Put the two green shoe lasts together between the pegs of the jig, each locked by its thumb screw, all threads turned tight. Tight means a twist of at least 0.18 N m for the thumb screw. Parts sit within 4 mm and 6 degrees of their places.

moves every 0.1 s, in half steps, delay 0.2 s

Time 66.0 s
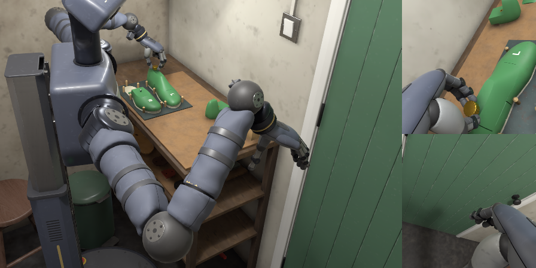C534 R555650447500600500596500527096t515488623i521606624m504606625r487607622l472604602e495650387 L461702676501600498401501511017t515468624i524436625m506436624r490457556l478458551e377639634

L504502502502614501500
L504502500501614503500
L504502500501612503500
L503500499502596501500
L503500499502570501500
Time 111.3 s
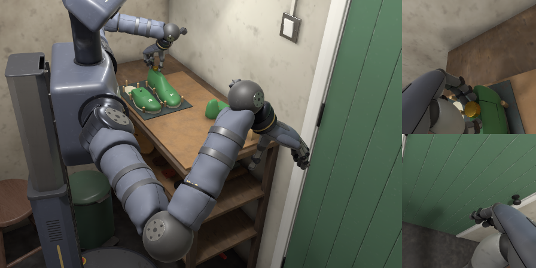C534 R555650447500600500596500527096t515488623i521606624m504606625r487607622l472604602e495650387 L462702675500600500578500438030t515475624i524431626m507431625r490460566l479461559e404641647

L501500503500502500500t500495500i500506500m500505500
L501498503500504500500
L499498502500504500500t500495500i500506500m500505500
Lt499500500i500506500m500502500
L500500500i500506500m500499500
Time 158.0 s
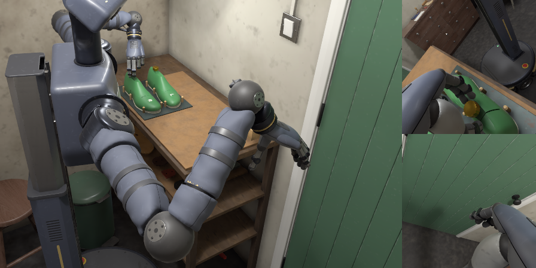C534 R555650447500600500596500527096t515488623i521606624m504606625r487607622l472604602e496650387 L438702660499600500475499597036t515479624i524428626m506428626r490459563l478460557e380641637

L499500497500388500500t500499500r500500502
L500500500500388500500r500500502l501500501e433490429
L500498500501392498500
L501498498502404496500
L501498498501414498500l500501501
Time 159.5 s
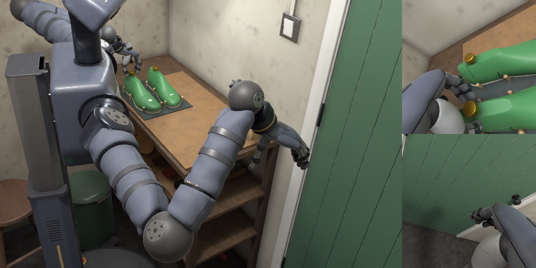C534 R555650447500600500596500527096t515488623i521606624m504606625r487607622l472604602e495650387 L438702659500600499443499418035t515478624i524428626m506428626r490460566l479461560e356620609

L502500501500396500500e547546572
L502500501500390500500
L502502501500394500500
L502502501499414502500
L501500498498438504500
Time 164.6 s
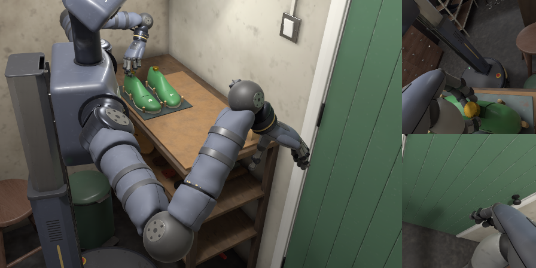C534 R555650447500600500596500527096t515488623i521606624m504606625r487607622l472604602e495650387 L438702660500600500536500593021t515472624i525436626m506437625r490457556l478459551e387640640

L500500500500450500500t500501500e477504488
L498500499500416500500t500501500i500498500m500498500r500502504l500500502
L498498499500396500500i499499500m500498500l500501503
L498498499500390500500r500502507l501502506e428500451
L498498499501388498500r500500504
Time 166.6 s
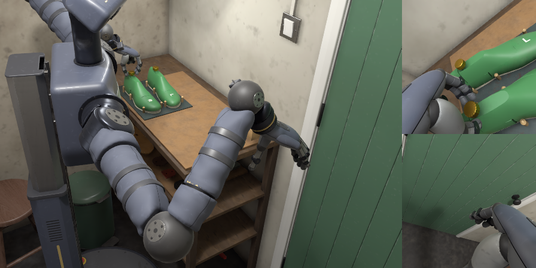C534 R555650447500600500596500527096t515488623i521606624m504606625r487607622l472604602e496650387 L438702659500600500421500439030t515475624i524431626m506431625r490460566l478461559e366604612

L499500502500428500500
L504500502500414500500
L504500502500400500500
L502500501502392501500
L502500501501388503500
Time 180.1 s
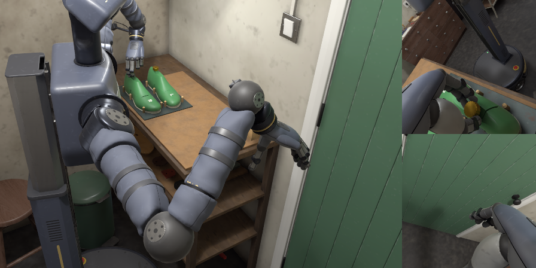C534 R555650447500600500596500527096t515488623i521606624m504606625r487607622l472604602e496650387 L438702660500600500511500599018t516471624i524437626m506438625r490457555l478458550e423598636

L499502502501514498500t501485495i498510496m500504498e468510506
Le451516509
L499502502500500500500e451520509
Le451524509
Le451528509
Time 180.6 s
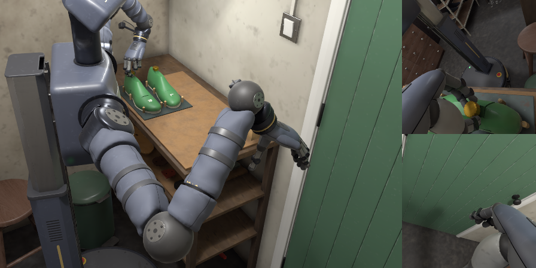C534 R555650447500600500596500527096t515488623i521606624m504606625r487607622l472604602e495650387 L438702660500600500535500594018t515471624i524437625m506438625r490457555l478458550e420599637

Le454528508
Le457528506
Lt501491498i499506498m500503499e464528505
L500500500500502500500t500499500i500501500m500501500e476520504
L500500500t500501500i500499500m500499500e488508501
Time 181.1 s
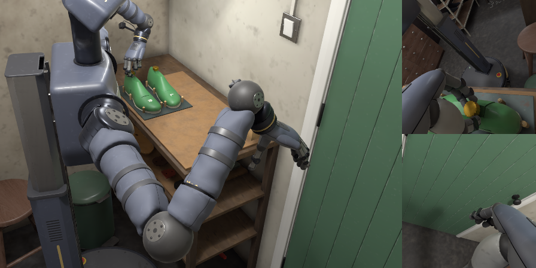C534 R555650447500600500596500527096t515488623i521606624m504606625r487607622l472604602e495650387 L438702660500600500535500594018t515470624i524437625m506437625r490457555l478458550e407607639

L499500502500494500500t500502500i500498500m500497500e494502499
L499500502500486500500t500503500i500497500m500496500
L500500500500480500500t500503500i500497500
L500500500500462500500t500502500m500498500
L500500500500426500500i500498500m500498500r500501502l500501501
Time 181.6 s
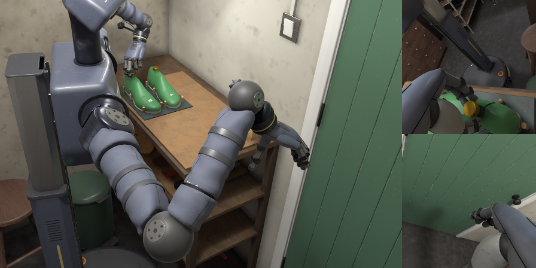C534 R555650447500600500596500527096t515488623i521606624m504606625r487607622l472604602e495650387 L438702660500600500529500596025t515473624i525433626m506434625r490457555l478458550e404610639

L498498499500400500500t500501500r500502504l500501503
L498498499500390500500i499499500r500502507l501502506
L498498499501390498500m500499500r500500505
L498498499501390498500r500501503l500501503
L498498499500390500500r500500502l500500502
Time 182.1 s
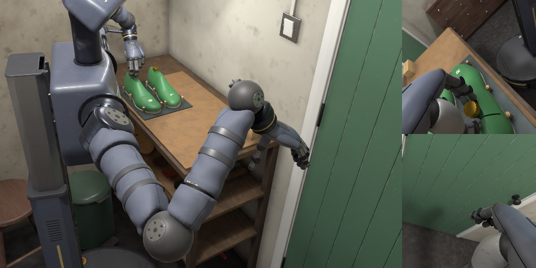C534 R555650447500600500596500527096t515488623i521606624m504606625r487607622l472604602e495650387 L438702660499600500449500586029t515475624i524431626m506431625r490459561l478460555e398604635

L500500500500390500500r500500502l500500502
L500500500501390498500r500500502
L498498499501390498500r500500502l500500502
L499498497500392500500
L501500498502394501500r500501501l501500501
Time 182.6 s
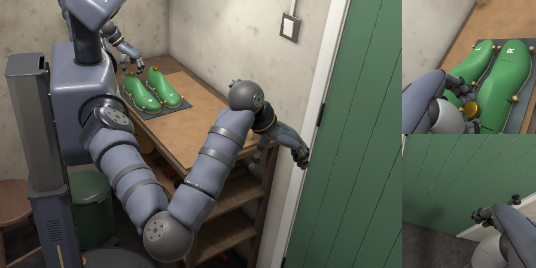C534 R555650447500600500596500527096t515488623i521606624m504606625r487607622l472604602e495650387 L438702660500600500400500497030t515475624i524431626m506431625r490459564l478461558e388593623

L500500500502396501500r500501501
L500500500500396500500e447540490
L499500502502396501500
L503500504502394501500e503546539
L505500503501390503500
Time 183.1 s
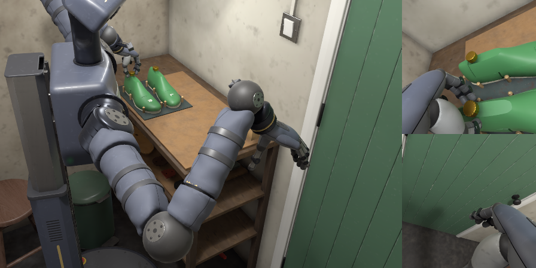C534 R555650447500600500596500527096t515488623i521606624m504606625r487607622l472604602e496650387 L437702659501600499451499413030t515475624i524431626m506431625r490460566l479461559e374596614

L503500504501390503500
L503500504502396501500
L503500504502416501500
L504500502499440502500
L502500501499470502500
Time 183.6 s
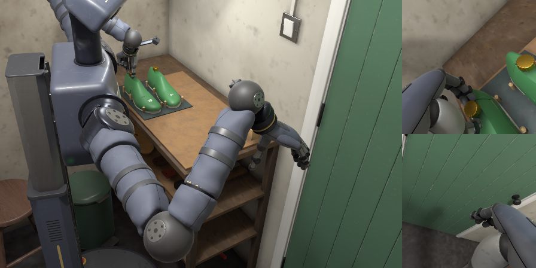C534 R555650447500600500596500527096t515488623i521606624m504606625r487607622l472604602e496650387 L438702659501600500548500412030t515475624i524431626m506431625r490460566l479461559e380610629

hold
L502500501500500500500
hold
L499500502t500496500i500506499m500504500
L499500502500504500500i500506499
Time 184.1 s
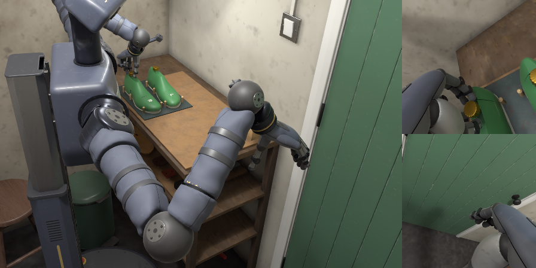C534 R555650447500600500596500527096t515488623i521606624m504606625r487607622l472604602e496650387 L438702659500600500564500423030t515475624i524431626m506431625r490460566l479461559e384616634

L499500502500506500500i500505500m500504500
Lt500497500i500504500m500505500
Lt500501500
Li500499500m500505500
L500500500500506500500t500496499i500502499m500501499
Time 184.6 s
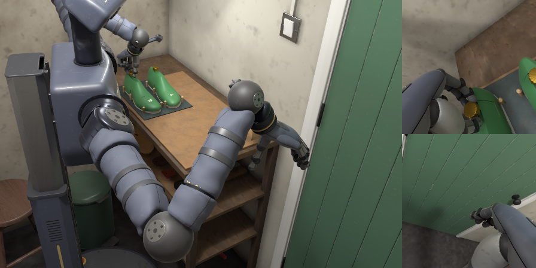C534 R555650447500600500596500527096t515488623i521606624m504606625r487607622l472604602e496650387 L438702660500600500562500422021t515473624i524436625m506436625r490460566l479461559e384615633

L501500498500524500500t501488498i499504499m500502499r500499498l500500498
L501500498500546500500t501484496i499507498m500504497r500500497
L498500499500576500500t500489497i499506498m500504498l500500497
L497500501500600500500i499507498m499505498r500500497
L497500501501608498500t500489497r500500497l501499498
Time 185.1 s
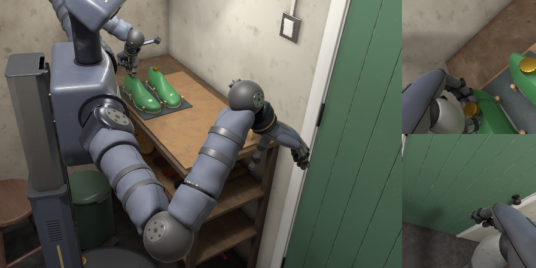C534 R555650447500600500596500527096t515488623i521606624m504606625r487607622l472604602e496650387 L438702660500600500540500408019t516471624i524437625m507437625r490460564l479461558e382612631

L497500501501608498500t500487496i499508498m500506498r500500497l501499498
L497500501500610500500t501485496r500500497l501499498
L499500502500610500500i499509498m500507498l500500498
L499500502500610500500t500486496r500499497l500500498
L499500502501610498500l500500498
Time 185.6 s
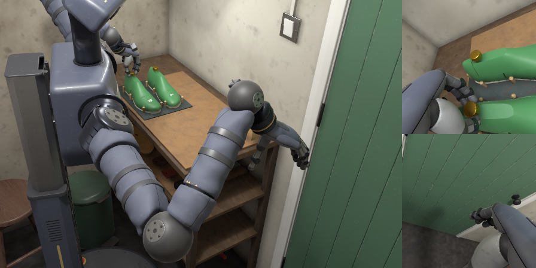C534 R555650447500600500596500527096t515488623i521606624m504606625r487607622l472604602e496650387 L438703659500600500441500419019t516470624i524437625m507437625r491460560l479460554e374598615

L499500502501608498500e542502536
L499500502500608500500
L499502502499610502500r499499499l500499499
L499502502499610502500
L499502502498608499500
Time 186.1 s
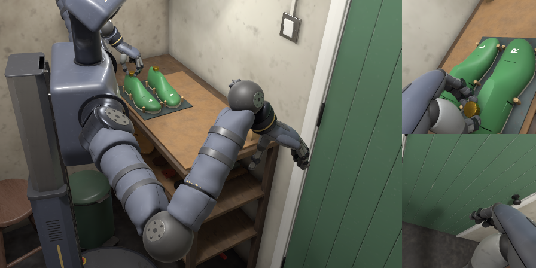C534 R555650447500600500596500527096t515488623i521606624m504606625r487607622l472604602e495650387 L438702660500600501401500511018t516471624i525437626m506437625r491459557l479460552e386593621

L499502502498608499500i498509497r500499499l500499499
L499502502500608500500
L501502503501608503500
L502502501501608503500
L502502501500602500500e522536524
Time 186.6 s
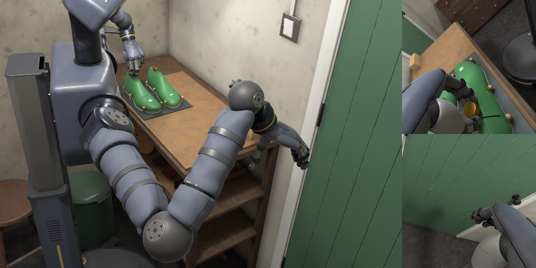C534 R555650447500600500596500527096t515488623i521606624m504606625r487607622l472604602e495650387 L438702660500600500460500592018t515471624i524437625m506437625r490458556l478458551e396604634

L501502503500580500500
L499500502500556500500t500490497i499506498m500505498
L500500500500530500500t500497499i500502499m500501499
Lt500501500i500499500m500499500
L500500500502496501500t500502500i500498500m500498500
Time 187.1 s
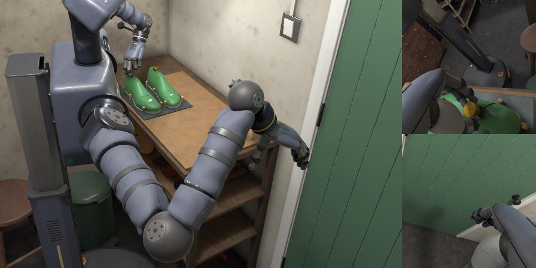C534 R555650447500600500596500527096t515488623i521606624m504606625r487607622l472604602e496650387 L438702660500600500534500594019t515471624i524437625m506437625r490458556l478458551e402611640

L500500500500488500500t500503500i500497500m500497500
L500500500500480500500t500504500i500496500m500496500
L500500500500468500500
L500500500500440500500t500501500i499497500m500497500r500500503l500502503
L500500500500412500500r500501504l500501503
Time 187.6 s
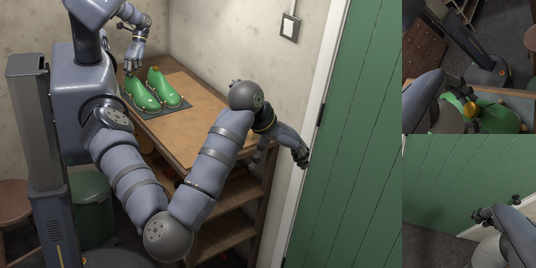C534 R555650447500600500596500527096t515488623i521606624m504606625r487607622l472604602e496650387 L438703660500600500525500597027t515475624i525433625m506433625r490458556l478458551e402611639

L498498499500402500500r500502507l501502506
L498498499501402498500
L498498499501400498500r500501505l500500503
L498500499500400500500r500500502l500500502
L500500500500402500500r500500502l500500502
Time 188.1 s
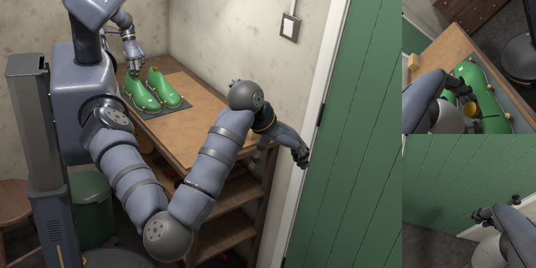C534 R555650447500600500596500527096t515488623i521606624m504606625r487607622l472604602e496650387 L438702660500600500452500588030t515475624i524431625m506431625r490460562l479460556e396604634

L500498500501402498500r500500502
L500498500501400498500
L498500499501400498500l500501501
L500500500500402500500
L500500500500406500500
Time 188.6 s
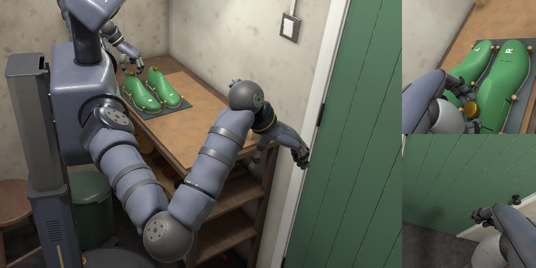C534 R555650447500600500596500527096t515488623i521606624m504606625r487607622l472604602e496650387 L438702660500600500400500509030t515475624i524431625m506431625r490460566l479460559e387594623

L498500499502424501500
L498500499502448501500
L499500502502474501500
hold
hold
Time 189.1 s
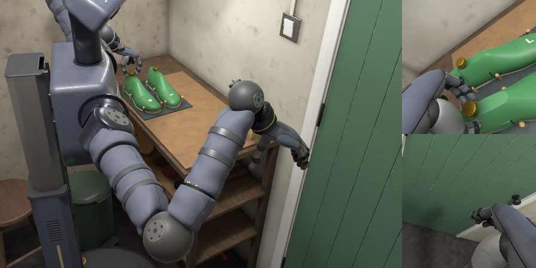C534 R555650447500600500596500527096t515488623i521606624m504606625r487607622l472604602e496650387 L437703659500600500424500435030t515475624i524431625m506431625r490460566l478461560e377593614

hold
hold
Li500501500
L501500503500502500500t500496500i500505500m500505500
L503500504500506500500
L503500504i500505500
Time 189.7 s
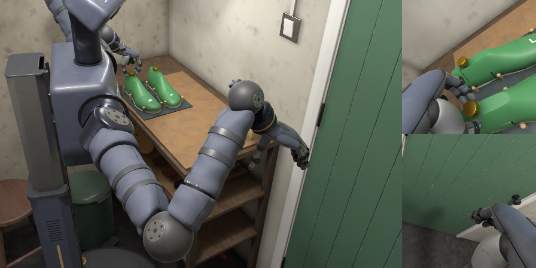C534 R555650447500600500596500527096t515488623i521606624m504606625r487607622l472604602e496650387 L437703659500600500424500435029t515475624i524431625m506431625r490460566l478461560e377594614

Lt500500501i500505500m500505500
Lt500501500i500505500m500505500
L500500500500502500500i500500499m500505500
L500500500500520500500t500497499i500502499m500500499
L500502500500542500500t501490499i499504499m500502499r500500499l501500499
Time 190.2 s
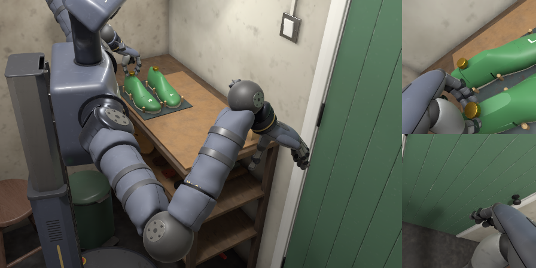C534 R555650447500600500596500527096t515488623i521606624m504606625r487607622l472604602e495650387 L438702660500600500423500437022t515474625i524437626m506438626r490460566l478461560e378594615

L500502500500570500500t501486497i499507499m500504498r500500497l501500497
L502500501500592500500i499508498e539506535
L502502501500602500500t500487497m500505498r500500497
L500502500497602501500t500486496i499509497m500506497r500500497l501500497
L499502502499602502500t500484495i498509497r500500497
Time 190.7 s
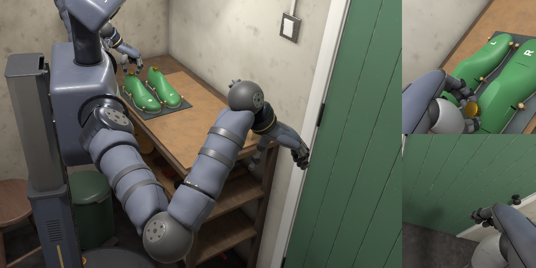C534 R555650447500600500596500527096t515488623i521606624m504606625r487607622l472604602e495650387 L438703660500600501400500492019t516472624i524437626m506439625r490460564l479461557e385593620

L499502502500604500500i498510497r500500497
L499500502500604500500r500500497l500500498
L501502503500604500500l500500498
L502502501500602500500
L501502503500598500500t501486496i498510497m500507497r500499498l500499499
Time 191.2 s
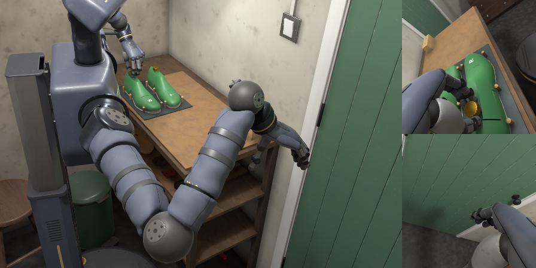C534 R555650447500600500596500527096t515488623i521606624m504606625r487607622l472604602e495650387 L438703660500600500440500580018t515471624i524437626m506439625r491460559l479461554e394602632

L501502503500580500500
L501502503502556501500t501490497i499508498m500505498
L501500503502530501500t500496499i500503499m500502499r500500501
Lt500501500i500499500m500499500r500501501l500501501
L501500503501496498500t500502500i500498500m500498500
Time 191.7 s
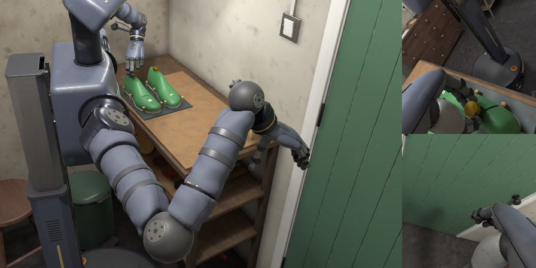C534 R555650447500600500596500527096t515488623i521606624m504606625r487607622l472604602e495650387 L438702660499600500508500600018t515471624i524437626m506439625r491459557l479460552e401610639

L501500503501488498500t500503500i500497500m500497500
L500500500501480498500t500504500i500496500m500496500
L500500500500470500500t500503500i499495499m500494500r500500502l500500502
L500500500500442500500i499497499m500495500r499499505
L500500500500412500500m500497500l500500504
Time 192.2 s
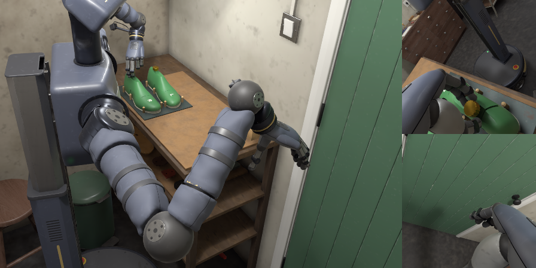C534 R555650447500600500596500527096t515488623i521606624m504606625r487607622l472604602e496650387 L438702660500600500499500600027t515475624i525432626m506434625r491460559l479461553e401609638

L500500500500398500500i500501500r500500503
L499498497501396498500m500501500r500500502l501500504
L499498497501396498500r500500502l501500502
L500500500500396500500r500500502l500500502
L500500500500396500500l500500501
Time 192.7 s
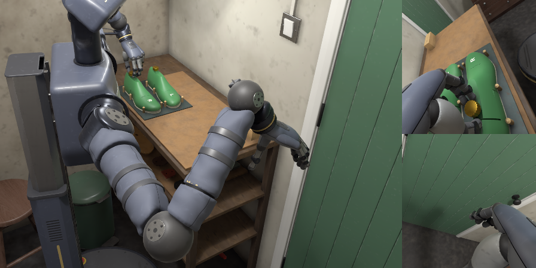C534 R555650447500600500596500527096t515488623i521606624m504606625r487607622l472604602e496650387 L438703660500600500423500564030t515476624i524431625m506430625r490460564l479461558e394601632

L498498499501398498500r500500501
L498498499501398498500
L500500500500400500500
L500500500502418501500
L498500499502442501500
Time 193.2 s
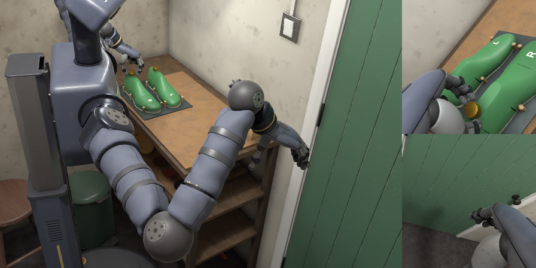C534 R555650447500600500596500527096t515488623i521606624m504606625r487607622l472604602e496650387 L438702660500600499405500469030t515476624i524431625m506431625r490460566l479461560e385592620

L500500500502470501500
hold
hold
hold
hold
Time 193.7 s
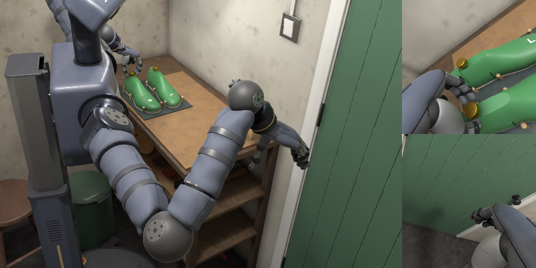C534 R555650447500600500596500527096t515488623i521606624m504606625r487607622l472604602e496650387 L438703660500600500422500437030t515476624i524431625m506431625r490460566l479461560e378594615

hold
L499500502500502500500t500496500i500504500m500504500
L499500502500506500500
Lt500496500i500505500m500505500
Lt500501500i500505500m500505500
Li500505500m500505500
